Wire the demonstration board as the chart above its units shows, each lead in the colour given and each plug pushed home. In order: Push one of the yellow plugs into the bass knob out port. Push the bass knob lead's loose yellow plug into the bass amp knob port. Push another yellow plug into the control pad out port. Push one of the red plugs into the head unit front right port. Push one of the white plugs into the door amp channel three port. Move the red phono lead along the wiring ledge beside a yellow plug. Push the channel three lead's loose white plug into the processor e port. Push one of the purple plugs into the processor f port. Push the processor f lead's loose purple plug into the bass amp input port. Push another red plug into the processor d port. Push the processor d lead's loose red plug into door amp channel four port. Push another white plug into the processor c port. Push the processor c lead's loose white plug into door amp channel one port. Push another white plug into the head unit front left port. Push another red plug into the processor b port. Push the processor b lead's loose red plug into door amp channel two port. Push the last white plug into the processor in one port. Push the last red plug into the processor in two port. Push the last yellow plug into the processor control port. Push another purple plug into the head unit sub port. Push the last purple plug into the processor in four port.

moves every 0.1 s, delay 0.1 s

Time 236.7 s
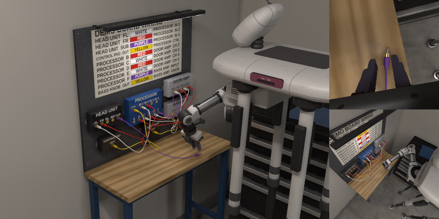C522 R546771773530591530572500431026e607680780

R501514499
R500511500
R500511500
R500510500e500512499
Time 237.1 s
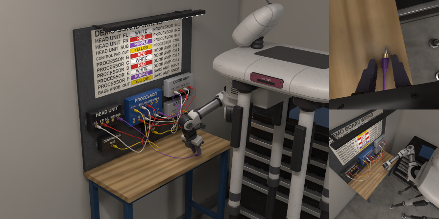C522 R546777773529591531572501431026e606684780

R500508500e503514498
R500504500
hold
hold
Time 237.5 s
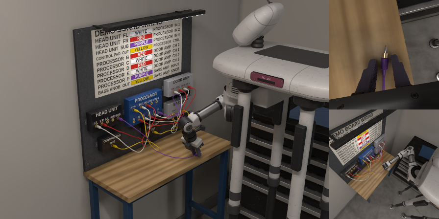C522 R546779773529590531572501431026e607687780

R500502500
R500500500500500500474
hold
hold
hold
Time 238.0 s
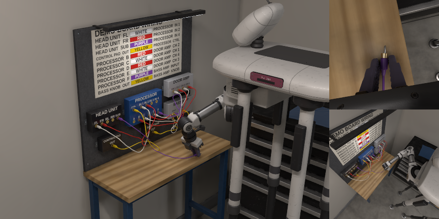C522 R546778773529590531572500431012e607687780

hold
hold
R500498501
R500490500
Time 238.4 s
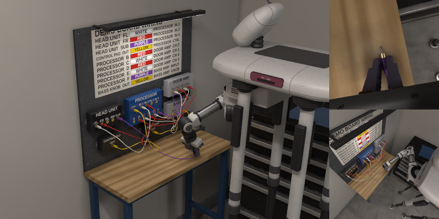C522 R546778773529590531572500431011e607687780

R500479500500499500500
R499463499499495500500
R497450499500490500500e509463497
R493441499500481500500e510453494
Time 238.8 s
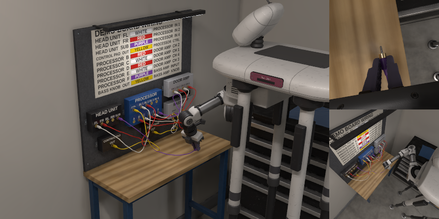C522 R546764773526591533577501436011e610677779

R489437501500473500500e513451489
R480438504500466500500e515453487
R472441509500461500500e512461485
R462447515500459500500e509469487
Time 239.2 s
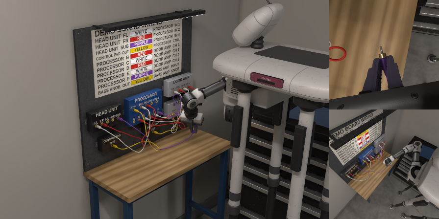C522 R540741774512591541596501471011e614662775

R455454520500459500500e504481492
R449461524500458500500e498492498
R446466525500458500500e493500503
R447472524500461501500e488504506
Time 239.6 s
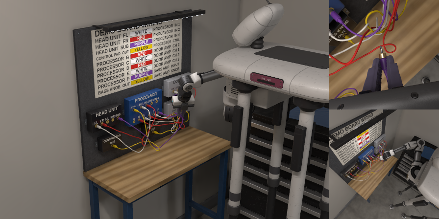C522 R520722783488591540595500530011e616653772

R452477522500466501500e486509509
R464484517501474501500e487509508
R477490511501482501500e491506505
R489496505
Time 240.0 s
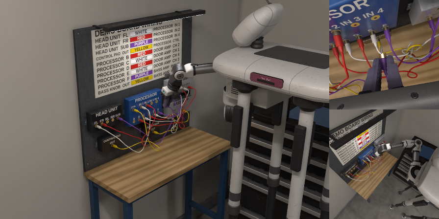C522 R503714791471591531573500568011e610655775

R497499502500497500500
hold
hold
R499500503
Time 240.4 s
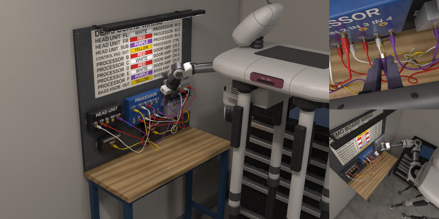C522 R501713792469590530570500572011e609656776

R498500506
R498500510
R497501513
R494501514501501501500
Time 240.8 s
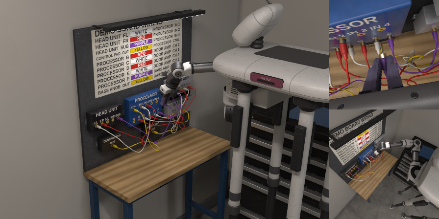C522 R500713795470591530570500572011e608657776

R492500512
R492499510
R492500508
R492500507e493500502
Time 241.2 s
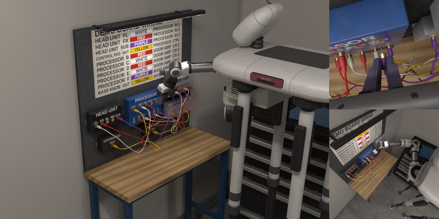C522 R497713800469590531570500571011e606658777

R493500507501500501500e494499501
R492499507e495499501
R492498507
R493498507502499502500
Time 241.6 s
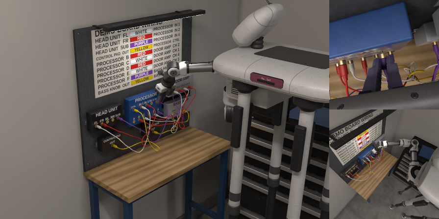C522 R495714802469590531571500571011e603658778

R493498507
R494498506
hold
hold
R497498502
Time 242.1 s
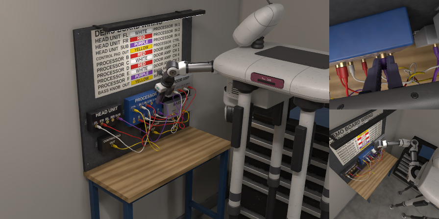C522 R494714803469590531570500572011e602659778

R500498500502501502515
R500498499
R500498499
hold
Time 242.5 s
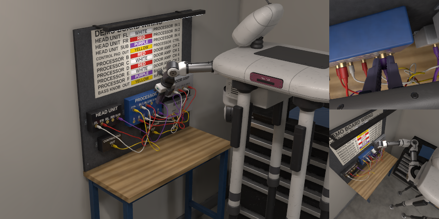C522 R494714803469590532570499571012e602659778

hold
hold
R501499500
R503492498
R506484494
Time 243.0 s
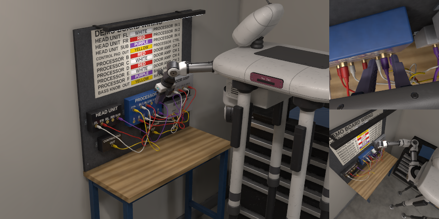C522 R494713803468589532570500571026e603659778

R513475487498499498500e511483492
R522469479496499496534
R532471469492500492500e517488491
R540478462489500490500e517500494
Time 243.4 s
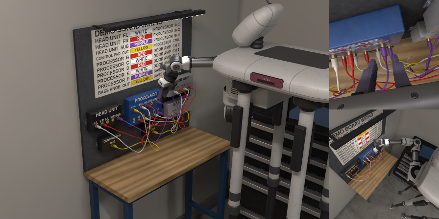C522 R501702796471591529570500571026e609652774

R540486461490500490500
R536491465492500492500
R526494473495500494500
R517497482496500496500
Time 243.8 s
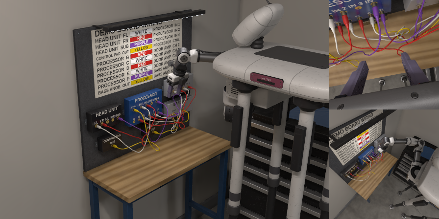C522 R515696782482597518570500571060e615652772

R508499491
R503500497
hold
hold
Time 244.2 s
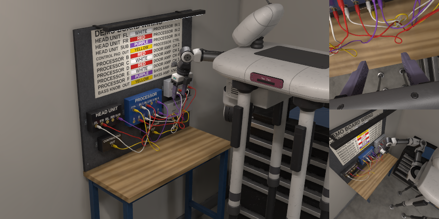C522 R520695777485598515570500571060e618651770

hold
hold
hold
hold
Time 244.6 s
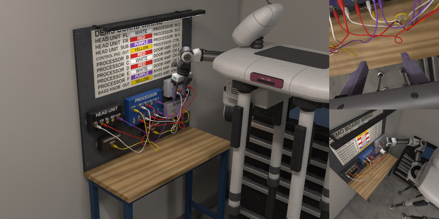C522 R520695777485598514570500571060e618651770

hold
hold
hold
hold
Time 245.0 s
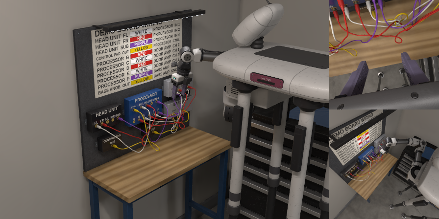C522 R520695777485598514570500571060e618651770

done
